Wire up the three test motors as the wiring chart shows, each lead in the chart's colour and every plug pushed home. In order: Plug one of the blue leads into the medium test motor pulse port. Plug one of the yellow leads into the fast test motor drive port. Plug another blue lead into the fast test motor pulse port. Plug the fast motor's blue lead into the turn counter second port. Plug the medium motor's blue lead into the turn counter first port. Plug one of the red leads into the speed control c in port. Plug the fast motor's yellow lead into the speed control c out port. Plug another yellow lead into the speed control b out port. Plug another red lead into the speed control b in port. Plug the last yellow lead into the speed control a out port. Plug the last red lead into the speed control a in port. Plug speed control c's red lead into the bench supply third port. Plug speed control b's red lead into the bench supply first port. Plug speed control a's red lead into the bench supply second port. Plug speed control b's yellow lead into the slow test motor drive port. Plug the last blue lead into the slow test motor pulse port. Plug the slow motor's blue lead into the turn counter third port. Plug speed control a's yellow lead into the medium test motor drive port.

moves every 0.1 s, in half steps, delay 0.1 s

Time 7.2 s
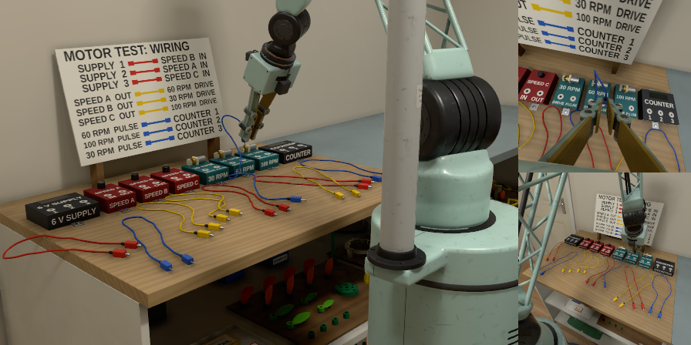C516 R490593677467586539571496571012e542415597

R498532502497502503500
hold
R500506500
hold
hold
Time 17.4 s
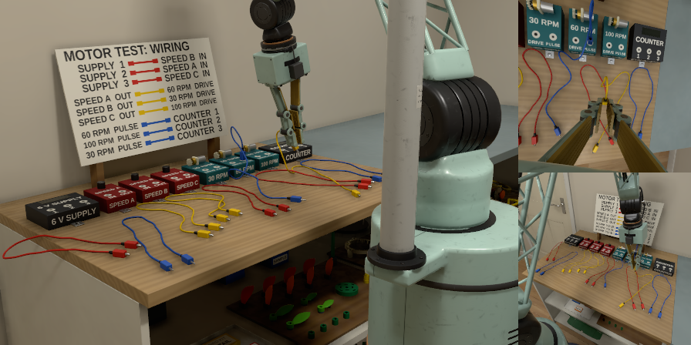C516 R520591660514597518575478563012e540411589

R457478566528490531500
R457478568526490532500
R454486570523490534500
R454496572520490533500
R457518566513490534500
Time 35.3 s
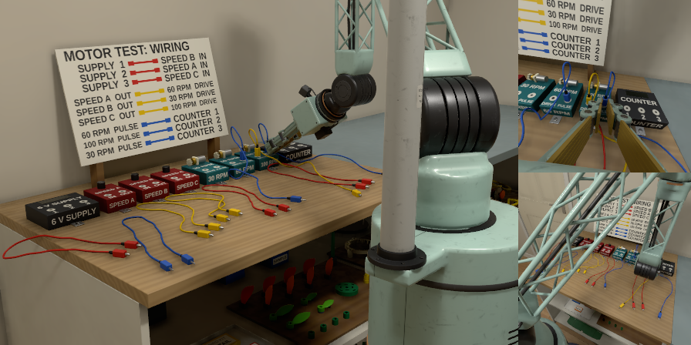C516 R509607694442556559571500570012e559441636

R500504502
R500502502
hold
hold
R500500500500500500500
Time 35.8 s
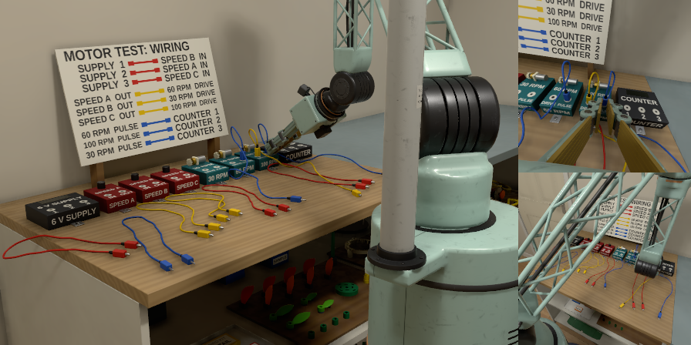C516 R509607694443558558571500570012e559440635

hold
hold
hold
R500500500500500500510
hold
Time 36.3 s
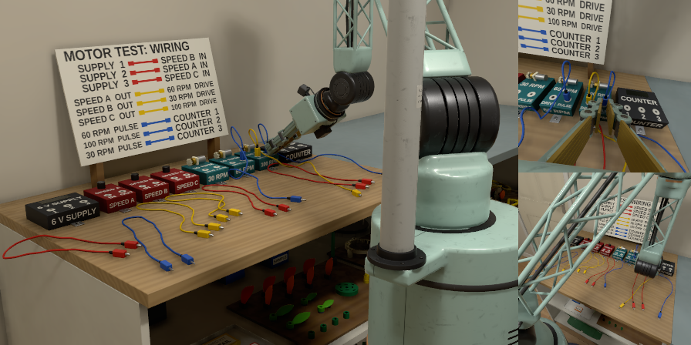C516 R509607694443558558571500570012e558440635

hold
hold
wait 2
R497496503
R494490507
hold
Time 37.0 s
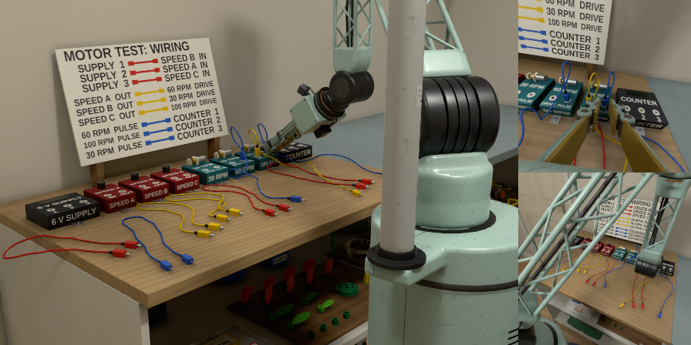C516 R508606695443558558571500570022e558440635

hold
hold
R500500500500502500478
hold
R500500500500500500500
hold
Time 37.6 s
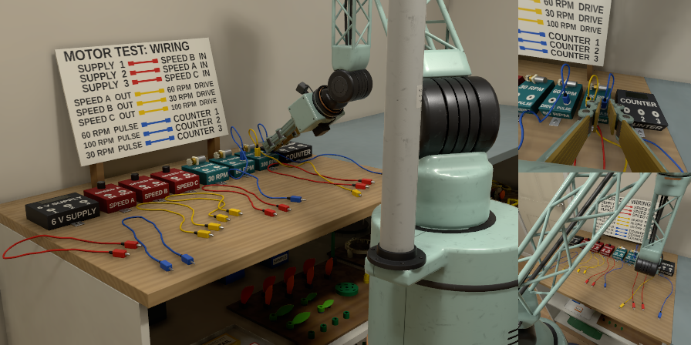C516 R508605695443558559572500570013e558439634

hold
hold
R500506500
R500512500
R500518502
R500520502
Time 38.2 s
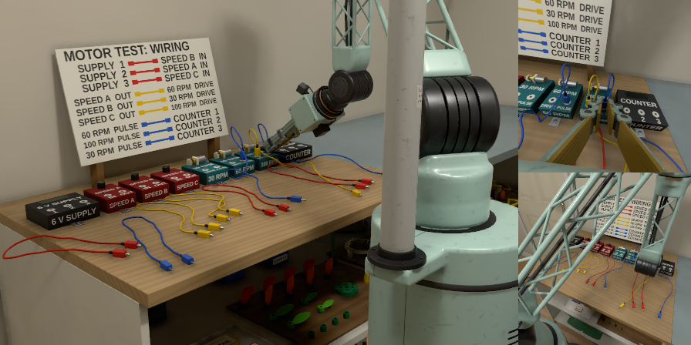C516 R508606695443557559572500570012e558440635

hold
hold
R500510502
R500502502
R500500500
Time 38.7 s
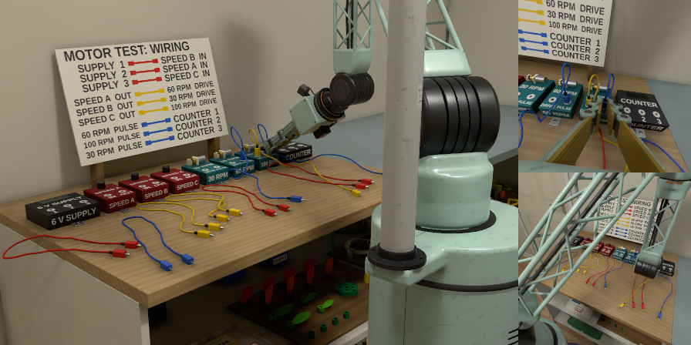C516 R508606695442556559571500570012e558441636

hold
R502500500
hold
R502500500500500500518
hold
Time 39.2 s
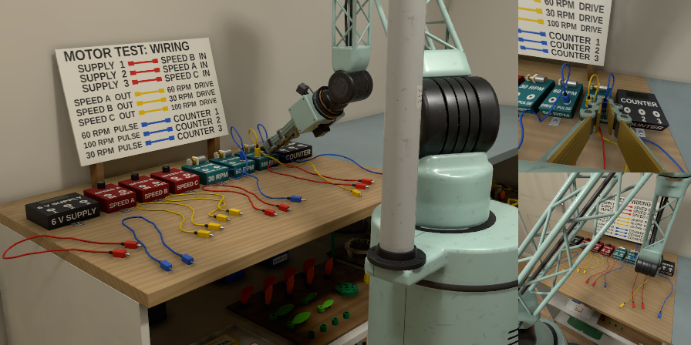C516 R508606695443558558571500570012e558439634

hold
hold
R500498500
R506490493499500496500
R516478485498500491500
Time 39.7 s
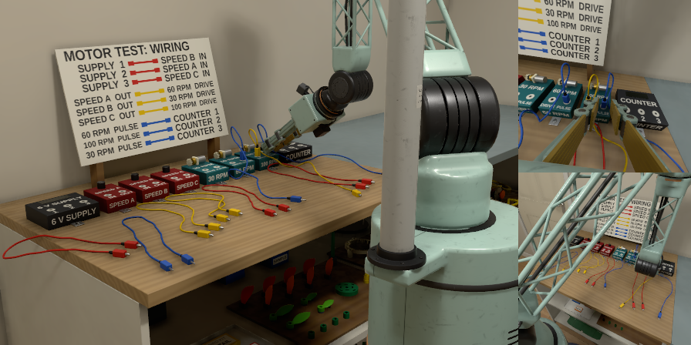C516 R508606695443558559572500570030e558439634

R528458473495500485500
R537446469492500478500
R537436471492500470500
R535434479493500466500
R538438486491500463500
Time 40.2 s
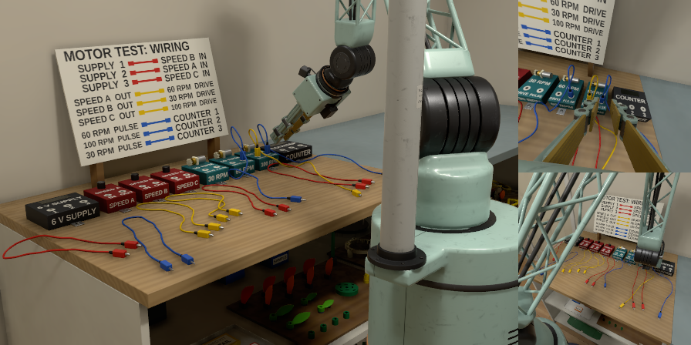C516 R515595689452568556571491570030e561423615

R544446487488502463500
R550468488484504462500
R558490486479506463500
R562508487477508464500
R565514485475508466500
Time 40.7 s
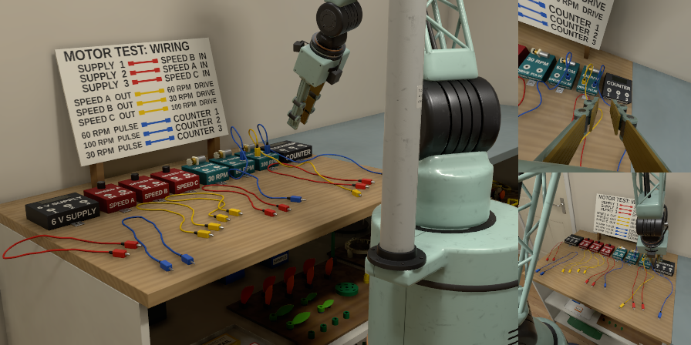C516 R527585685477585548566478572030e561408591

R563516485472508467500
R564514489472510467500
R562516487472510467500
R558518486470510469500
R558518486469510471500
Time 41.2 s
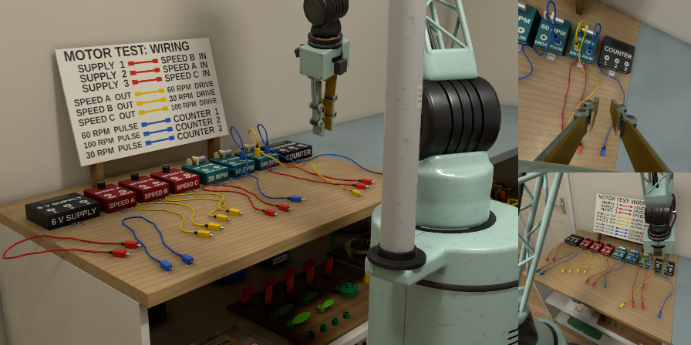C516 R544589681504596528565476572030e558410594

R556522487469510471500
R554522487469512471500
R552522487467512471500
R552522485467512472500
R550522486467512474500
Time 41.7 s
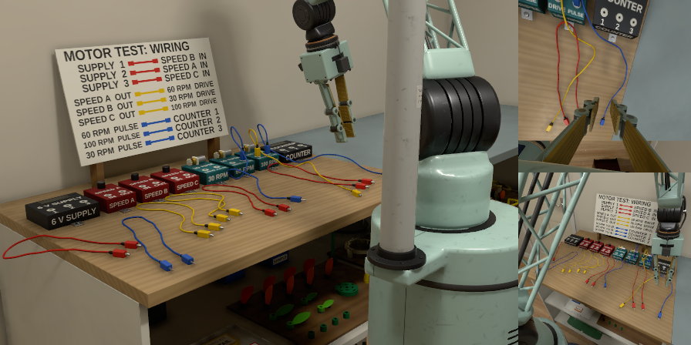C516 R558594677528596500566481573030e554419608

R550522488467512474500
R548520488466512476500
R546522487466512476500
R546522487466512478500
R537528488464512478500
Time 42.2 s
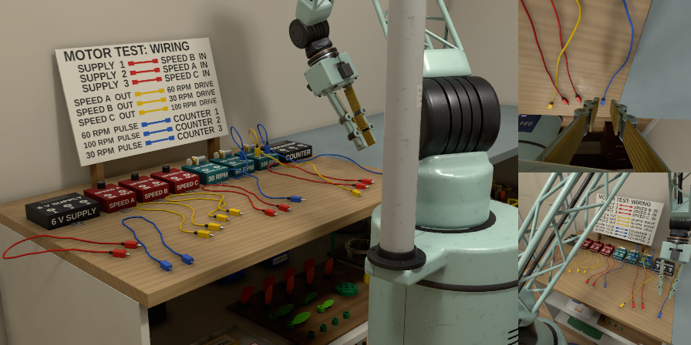C516 R571598673544584469571488570030e552435628

R530532484463512480500
R517536485463510480500
R516538485465508482500
R511534488470506485500
R508524491478504489500
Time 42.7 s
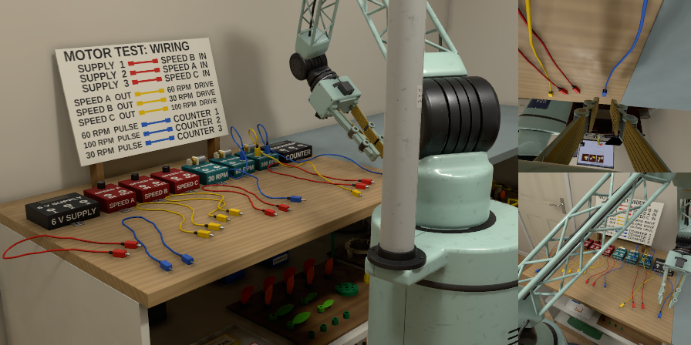C516 R578606670551562441576498564030e550459650

R503514495489502494500
hold
hold
hold
R502506498
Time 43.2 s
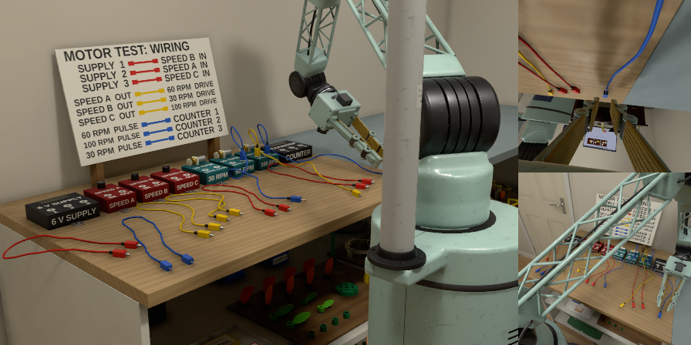C516 R579609668553553434578500563030e549469656

R506514493
R509524488
R511528486
R511524488
R508516491500500500500
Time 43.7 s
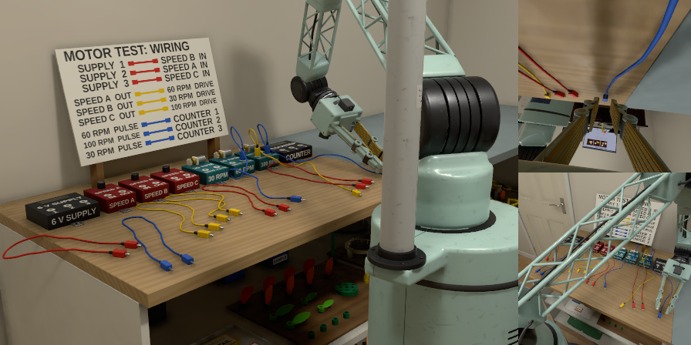C516 R581614666553553434578500563030e550471657

R503508497
hold
hold
R500500500500500500470
hold
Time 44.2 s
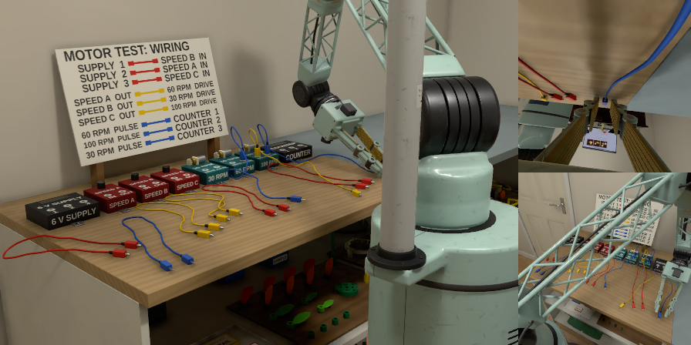C516 R582616665553553434578500563030e550472658

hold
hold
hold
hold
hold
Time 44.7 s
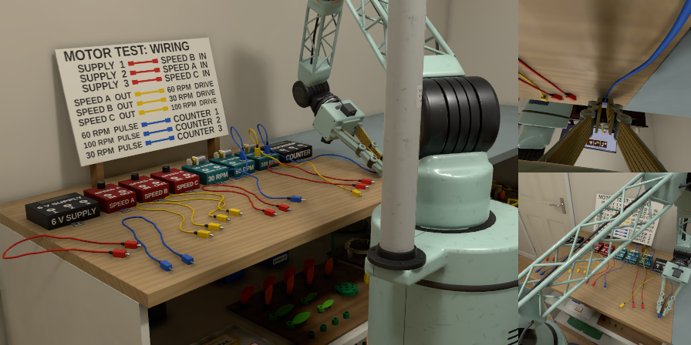C516 R582616665553553434578500563012e550472658

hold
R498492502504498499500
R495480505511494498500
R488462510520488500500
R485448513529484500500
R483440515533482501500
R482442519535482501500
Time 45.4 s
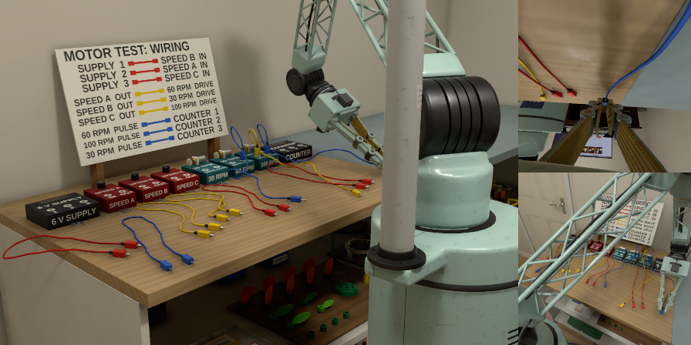C516 R580609667558560445573491568012e547460649

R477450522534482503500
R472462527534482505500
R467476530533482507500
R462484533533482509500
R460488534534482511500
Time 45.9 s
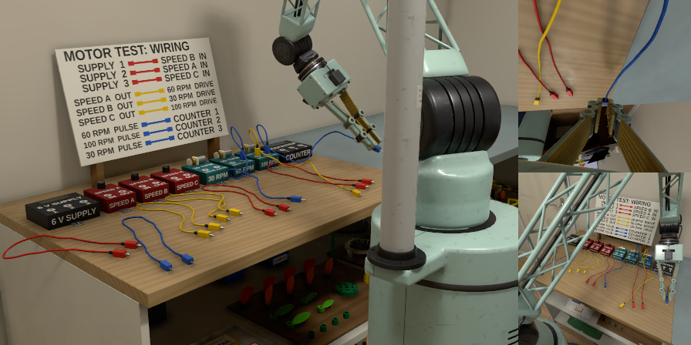C516 R574598673562575476562472573012e543438629

R459488536534484515500
R459488536533484519500
R457486538530484521500
R457486538530486523500
R457486540529488527500
